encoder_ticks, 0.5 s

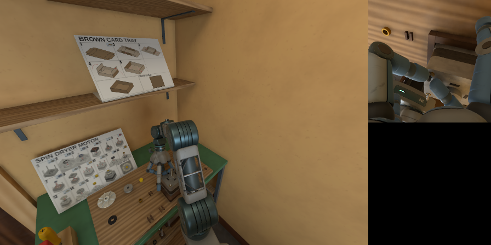R joints 0 1 24 101 -31 76 137, 514 65 98, -38 13 -91, -32 -95 0, 8, tips 0 -14 127, 101 0 154, 0 13 126, -102 0 154. Torso joints 581. Base. Camera 24 129 728, 80 -33 -50, -38 -93 0
2051,2057,2326,3193,1695,2911,3603,8,0,-14,127,101,0,154,0,13,126,-102,0,154,581,0,0,2048

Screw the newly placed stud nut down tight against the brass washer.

2116,1884,2339,3162,1848,2956,3343,11,0,-15,127,123,0,139,0,15,127,-123,0,139,581,0,0,2048
